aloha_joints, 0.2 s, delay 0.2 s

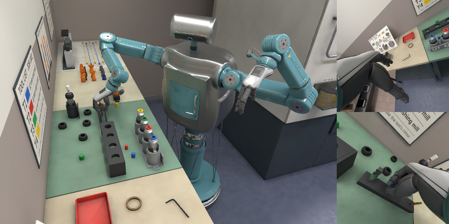R joints 124 55 -124 130 55 -85 115, 478 -289 907, 0 0 -100, 80 -61 0, 4, tips 15 37 124, 24 57 126, 6 55 125. L joints 33 89 37 121 101 -109 32, 339 411 1181, 0 0 -100, -100 0 0, 96, tips 15 12 123, 21 -106 124, 4 -106 125. Torso joints 238. Base. Camera 1115 686 1604, -66 -54 -52, -65 76 4
[0.576, 1.561, 0.638, 2.106, 1.763, -1.901, 0.563, 1.00, 0.015, 0.012, 0.123, 0.021, -0.106, 0.124, 0.004, -0.106, 0.125, 2.158, 0.965, -2.165, 2.262, 0.965, -1.476, 2.016, 0.04, 0.015, 0.037, 0.124, 0.024, 0.057, 0.126, 0.006, 0.055, 0.125, 0.238, 0.000, 0.000, 0.000]

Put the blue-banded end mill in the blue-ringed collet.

[0.576, 1.561, 0.638, 2.106, 1.763, -1.901, 0.562, 1.00, 0.015, 0.012, 0.123, 0.021, -0.106, 0.124, 0.004, -0.106, 0.125, 2.285, 0.978, -2.058, 2.264, 1.144, -1.554, 1.901, 0.00, 0.016, 0.046, 0.121, 0.023, 0.052, 0.124, 0.006, 0.052, 0.124, 0.238, 0.000, 0.000, 0.000]
